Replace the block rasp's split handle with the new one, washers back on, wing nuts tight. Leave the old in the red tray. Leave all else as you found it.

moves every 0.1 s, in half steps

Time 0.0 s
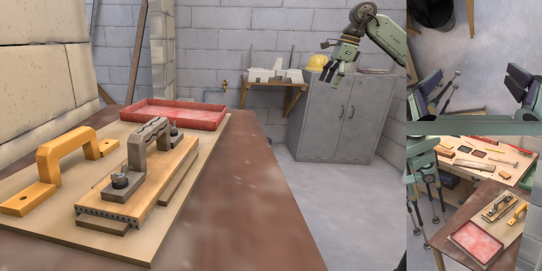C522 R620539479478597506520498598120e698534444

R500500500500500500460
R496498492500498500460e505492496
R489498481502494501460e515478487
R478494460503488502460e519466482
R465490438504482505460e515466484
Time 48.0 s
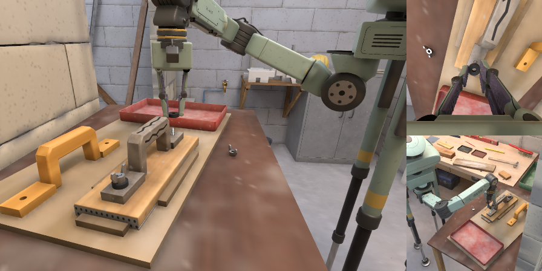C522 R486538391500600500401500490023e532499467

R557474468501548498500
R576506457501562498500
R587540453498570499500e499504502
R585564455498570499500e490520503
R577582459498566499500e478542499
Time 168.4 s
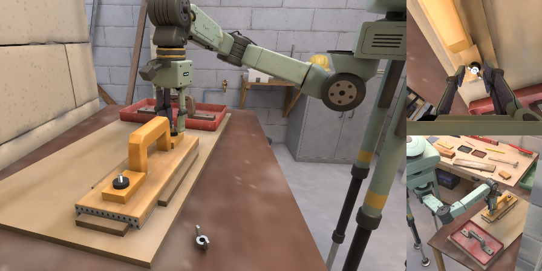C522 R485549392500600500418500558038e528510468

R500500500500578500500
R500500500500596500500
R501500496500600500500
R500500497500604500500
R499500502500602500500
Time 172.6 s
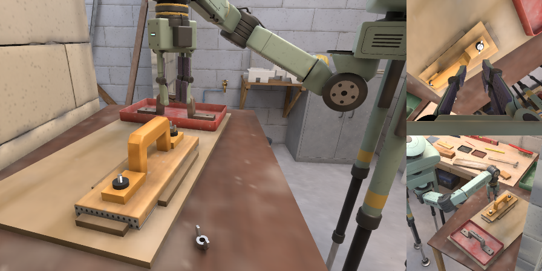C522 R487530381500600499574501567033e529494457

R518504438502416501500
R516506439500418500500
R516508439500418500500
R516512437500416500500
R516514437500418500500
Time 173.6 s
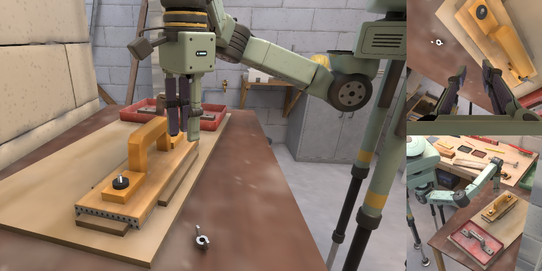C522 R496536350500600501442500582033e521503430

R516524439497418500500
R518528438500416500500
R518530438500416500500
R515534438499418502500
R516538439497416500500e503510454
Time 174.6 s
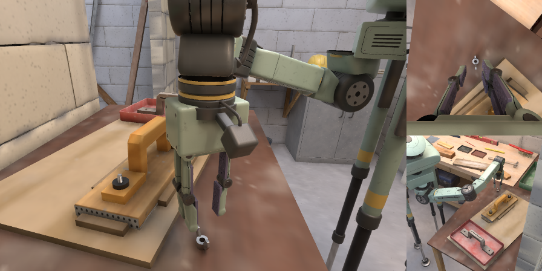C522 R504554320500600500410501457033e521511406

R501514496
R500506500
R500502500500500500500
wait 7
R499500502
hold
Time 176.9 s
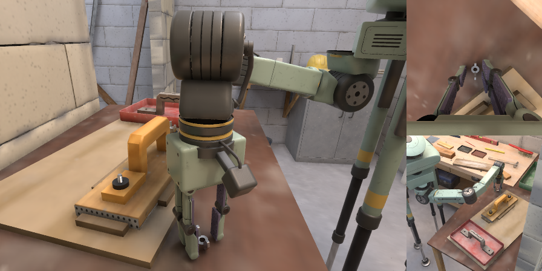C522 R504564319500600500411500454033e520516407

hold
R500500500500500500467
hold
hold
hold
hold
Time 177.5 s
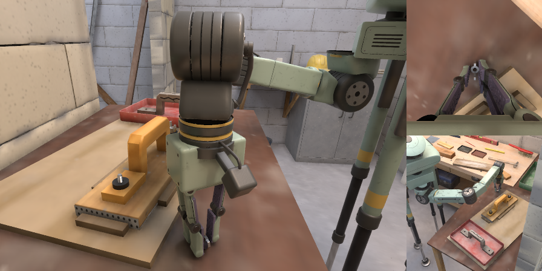C522 R504564319500600500411500454016e519516408

hold
hold
hold
hold
hold
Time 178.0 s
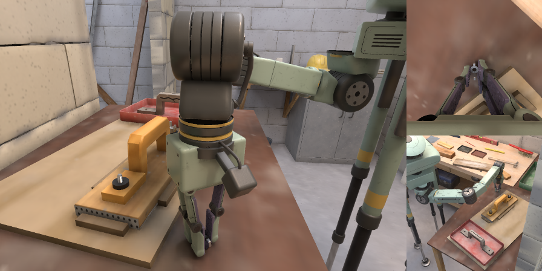C522 R504564319500600500411500454015e519516408

R497492500
R492480504500498500500
R476462512500494500500
R456446524500490500500
R432434536500486500500
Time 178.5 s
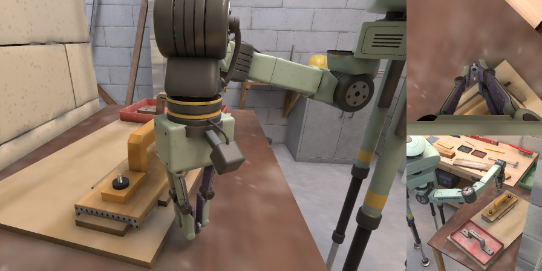C522 R499557322500600500413500451015e520513408

R415434545500484500500
R405442551502482501500
R405454551502480501500
R416472544500482503500
R436490534500486503500
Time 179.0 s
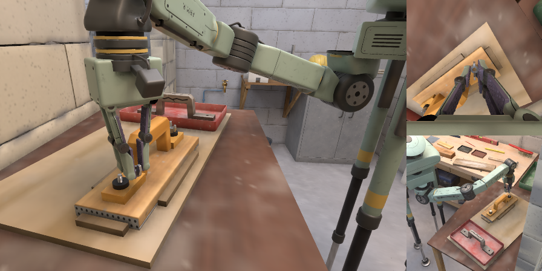C522 R476543334501600500422501437015e522507408

R461502521
R484506508
hold
hold
hold
hold
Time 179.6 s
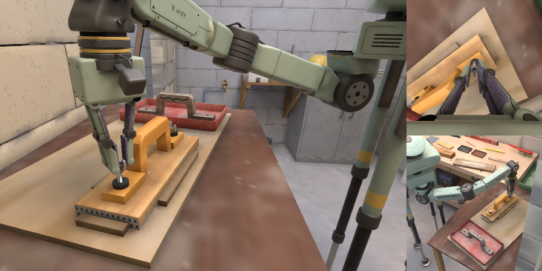C522 R471544337500600500424500435015e522508407

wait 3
R498502499
R497504500
R497506500
R497508500500498500500
R500508500
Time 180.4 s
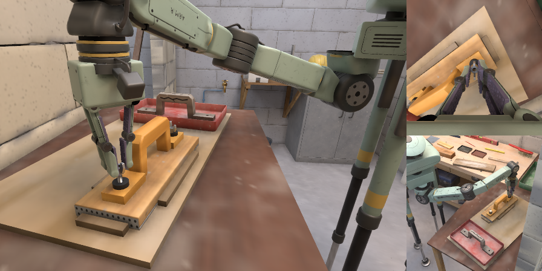C522 R470545337500600500425500434015e522508407

R500508500
R500508500
R500508500
R500508500
R500510500
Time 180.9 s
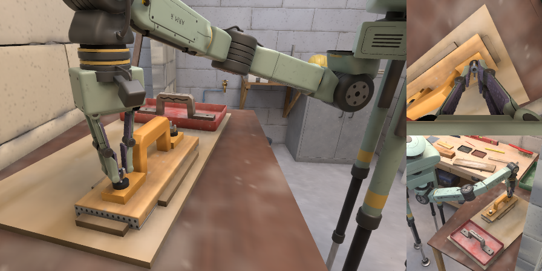C522 R470548337500600500425500434015e521509408

hold
R500502500
R500502500
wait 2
R500502500500546500500
R502502501500592500500
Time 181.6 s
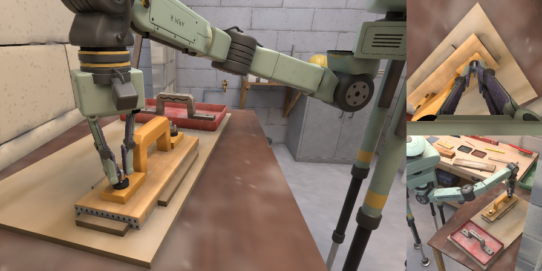C522 R470548337500600500412500452014e521509408

R502502501500612500500
R503502500500616500500
R503502500500614500500
R503502500500614500500
R503502500500612500500
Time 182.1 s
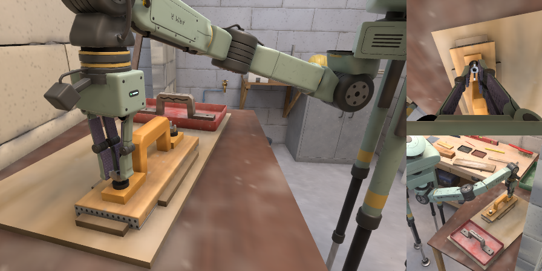C522 R470548337500600500414500550014e521508408

R503502500500614500500
R503502500500616500500
R501502498500616500500
R501502498501614498500
R501502498501614498500
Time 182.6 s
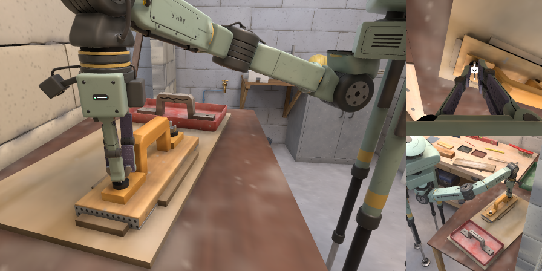C522 R470548336500600500490500599014e522507408

R501502498500614500500
R501502498500614500500
R501502498500614500500
R501502498500612500500
R501502498500612500500e500502500
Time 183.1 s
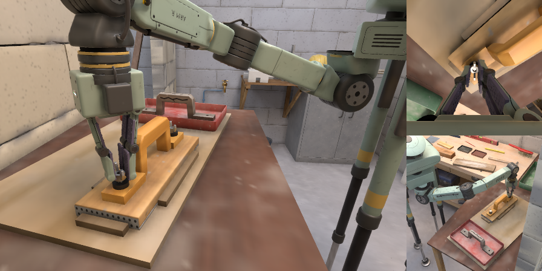C522 R470548336500600500586500551014e522505408

R501502498498614499500
R500502500498614499500
R500502500500606500510
R501502498501570498506
R501502498500536500500
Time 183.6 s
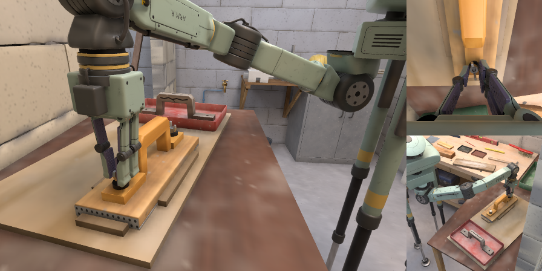C522 R470549336500600500596500473021e523505407

hold
hold
hold
hold
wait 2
R499478502500484500518
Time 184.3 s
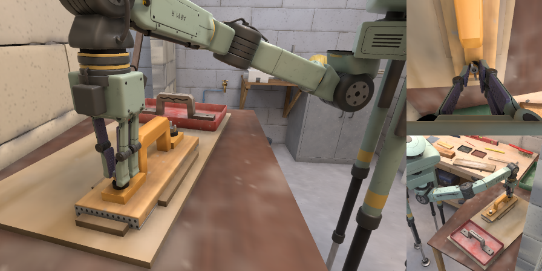C522 R470548336500600500595500469021e523505408

R500458503500462500500
R502466501500432500500
R500490500500404500500
R497502500501392498500
R500502500501388498500
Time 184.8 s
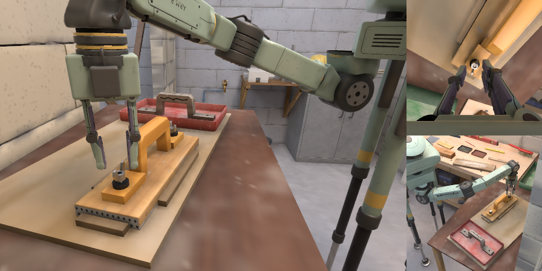C522 R470543337500600500591499542037e524503406

R501500498500388500500
R501500498499386502500
R500500500500386500500
R500500500500386500500
R500500500500388500500
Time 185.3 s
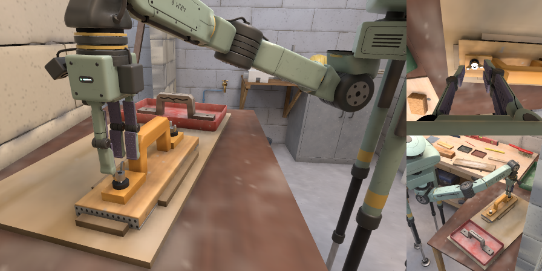C522 R470543336500600500509500600038e523505406

R500500500500386500500
R500500500500388500500
R501500498500386500500
R502500501500388500500
R502500501500386500500
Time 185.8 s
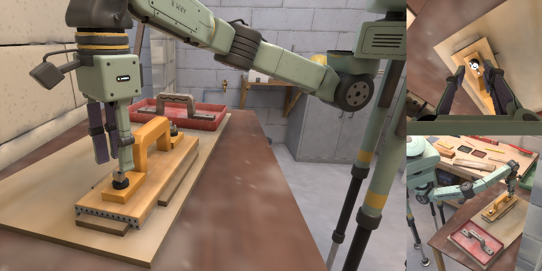C522 R470543336500600500420500560038e523506406

R500500500500386500500
R500500500500388500500
R500500500500388500500
R499500502500388500500
R499500502500386500500
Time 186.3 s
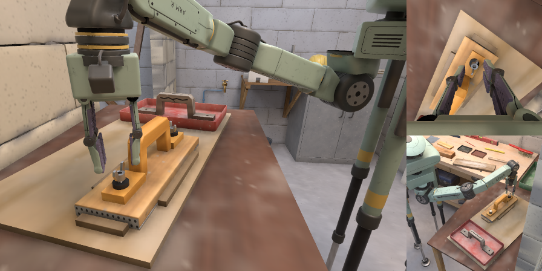C522 R470543337500600500407500462038e522507406

R500500500500388500500
R500500500500388500500
R500500500500388500500
R500500500500386500500
R500500500500388500500
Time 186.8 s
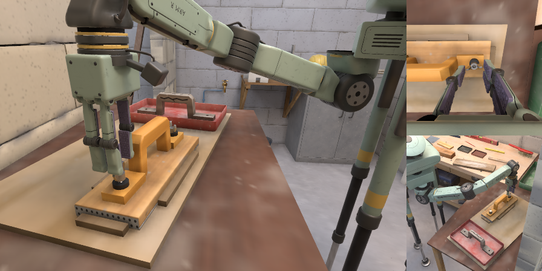C522 R470543337500600500483500401038e522507406

R500502500500386500500
R500502500500386500500
R500500500500386500500
R500500500500396500500
R500508500500432500500
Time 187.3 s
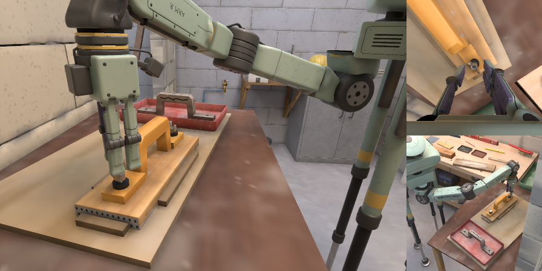C522 R470543337500600500572499431038e522508406

R500516500500472500500
R497524500
R499526502
R500518500
hold
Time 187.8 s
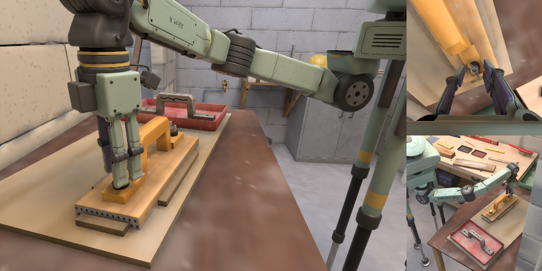C522 R470548337500600500575500434039e521511407

hold
hold
R500500500500546500462
R500500500500592500500
R500500500500612500500
R502500501500614500500
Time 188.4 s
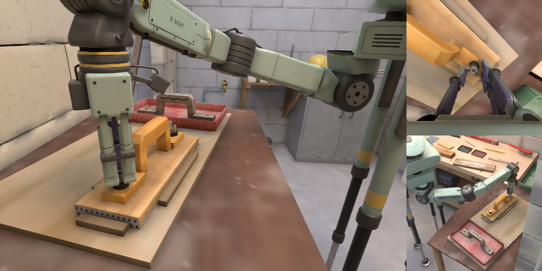C522 R470548336500600499533499406027e521510407

R502500504500616500500
R503500502501614498500
R501500498500614500500
R501500498500616500500
R501500498500616500500e500504500
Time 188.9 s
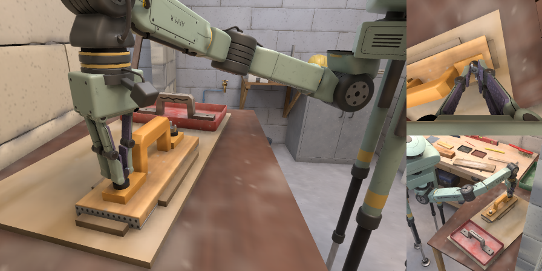C522 R470548337500600500435500424014e521509408

R501500498500616500500
R500500497500616500500
R500500497500616500500
R500500497499616502500
R500500497499614502500
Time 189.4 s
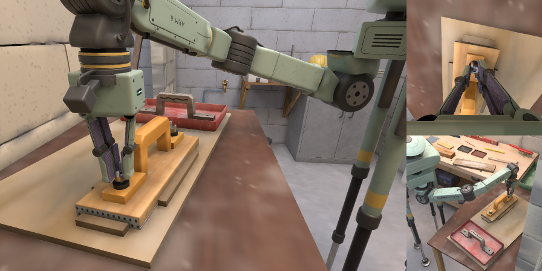C522 R470548337500600500402500519014e521509408

R500500497500614500500
R500500497500614500500
R498500496502616501500
R498500496502618501500
R498500499500616500500
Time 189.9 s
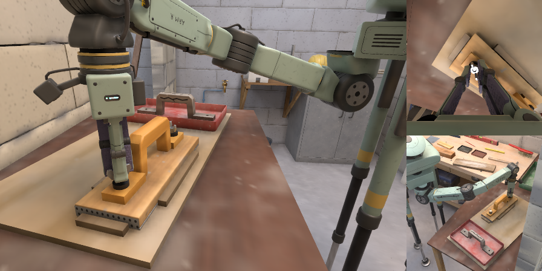C522 R470549336501600500467500595014e522508407

R498500499500614500500
R498500499502616501500
R498500499502618501500
R498500499502618501500
R499500502500616500500
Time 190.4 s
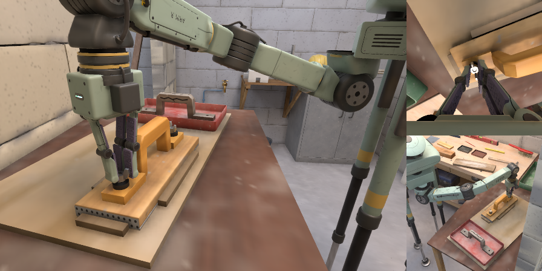C522 R470549336500600500566500575014e522506408

R499500502500614500500
R499500502500614500500
R500500500500616500500
R500500500501608498510
R500500500500572500506
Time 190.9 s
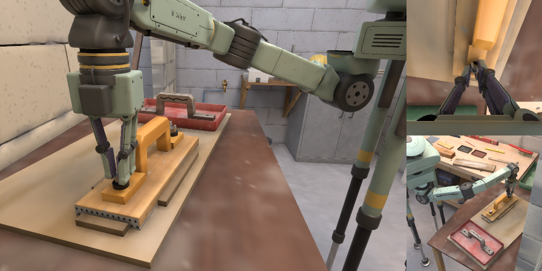C522 R470549336500600500599500483015e523505408

R500500500500534500500
R499500502500510500500
hold
hold
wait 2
R500480500500484500518
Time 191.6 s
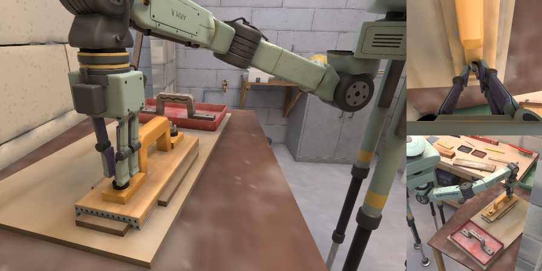C522 R470549336500600500595500468020e523504408

R500462500500462500500
R501466498500430500500
R500488500502404501500
R500500500500390500500
R500502500500388500500
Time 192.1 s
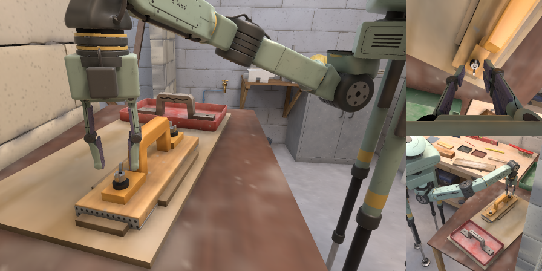C522 R470543336500600500594500534038e524503406

R500500500500388500500
R500500500500386500500
R501500498500386500500
R501500498500386500500
R501500498500388500500
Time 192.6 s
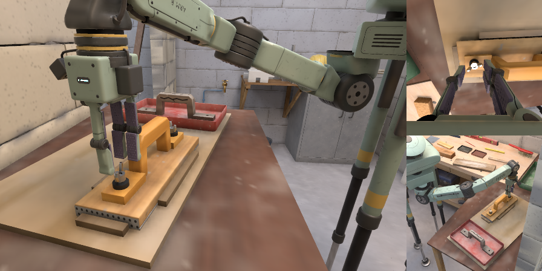C522 R470543336500600500520500598038e523505406

R500500500500386500500
R500500500500386500500
R500500500500386500500
R500500500500388500500
R502500501500386500500
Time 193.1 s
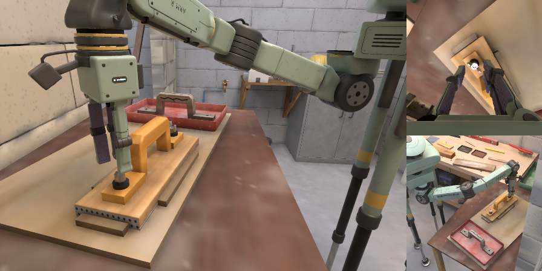C522 R470543336500600500427500568038e523506406

R502502501500386500500
R500500500500388500500
R500500500500386500500
R500500500500384500500
R499500502500386500500
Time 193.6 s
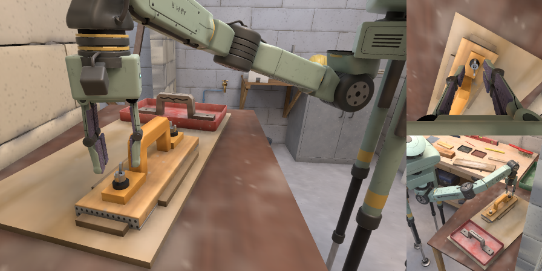C522 R470543336500600500404500473038e522507406

R499500502500386500500
R500500500500388500500
R500500500500388500500
R500500500500388500500
R499500502500388500500
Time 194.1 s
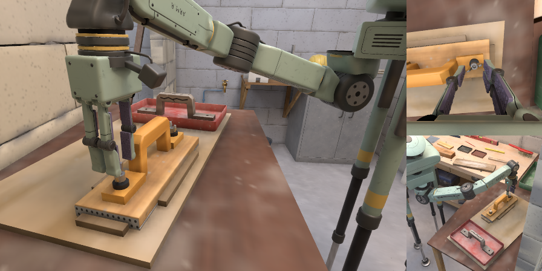C522 R470543336500600500474500404038e522507406

R499500502500386500500
R499500502500386500500
R500500500500388500500
R500502500500396500500
R501508498500432500500
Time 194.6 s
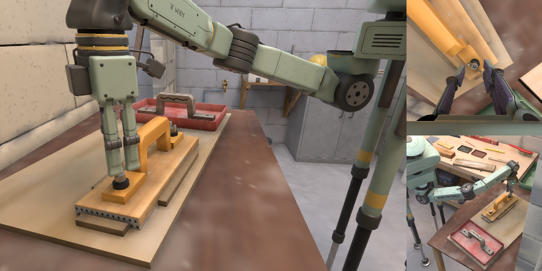C522 R470543337500600500561500421038e522508406

R500516500
R498522499
R500526500
R500518500
hold
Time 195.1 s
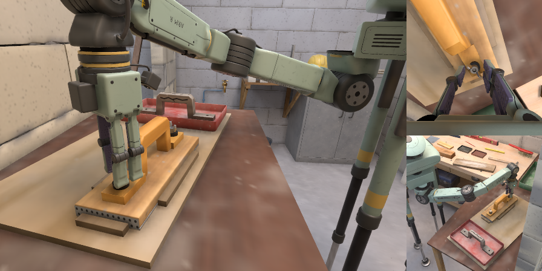C522 R470548337500600500576500434038e521511408

hold
R501500498
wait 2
R500500500502546501462
R500500500500592500500
R500500500500612500500
